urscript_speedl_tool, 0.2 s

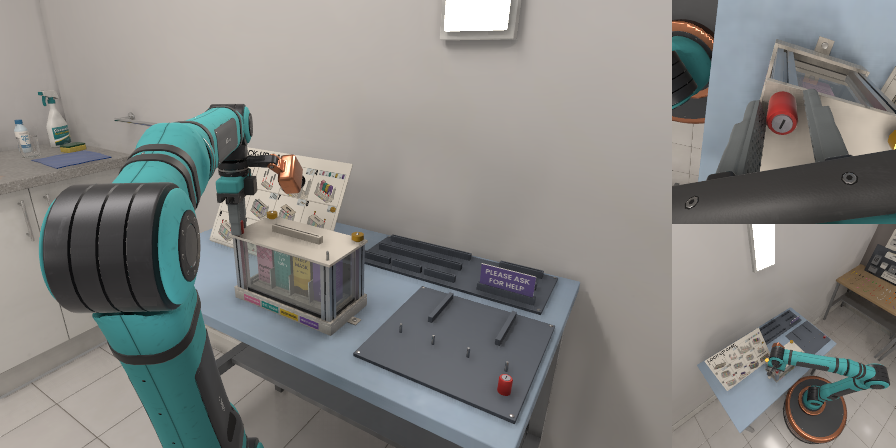R -221 378 941, 0 100 0, 8 0 100, 32. Base. Camera 1377, 0 37 93, 100 1 0

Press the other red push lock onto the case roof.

speedl(in_tool([0.003, 0.000, -0.026, 0.00, 0.00, 0.00]), a=5)
rq_move(181)
set_base([0.000, 0.000, 0.00])
